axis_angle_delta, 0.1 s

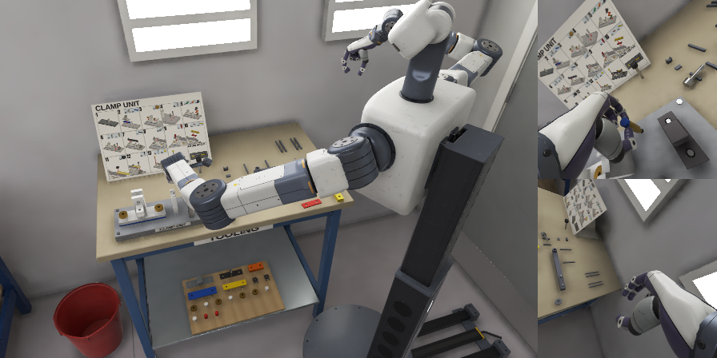R 449 -401 386, 0 -1 -100, 99 17 0, 36, tips 15 21 124, 24 72 125, 6 72 125, -10 40 66, -22 39 59. L 680 269 75, 0 -5 -100, -87 50 -3, 4, tips 18 -33 106, 19 -59 108, 6 -45 63, -10 -43 56, -22 -42 50. Base. Camera -261 879 1015, 51 -58 -63, -74 -67 2

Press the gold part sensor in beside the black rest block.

right gripper: 3.6; thumb: 0.0 -0.1 0.0; middle: 0.0 0.0 0.0; little: 0.0 0.0 0.0
left position: 0.1 -0.1 -0.3; rotation: -1.00 -0.06 0.00 0.7; gripper: 0.0; thumb: 0.1 -0.4 -0.2; index: 0.0 0.6 -0.4; middle: 0.0 0.0 0.0; ring: 0.0 0.0 0.0; little: 0.0 0.0 0.0
base: 0.0 0.0 0.0
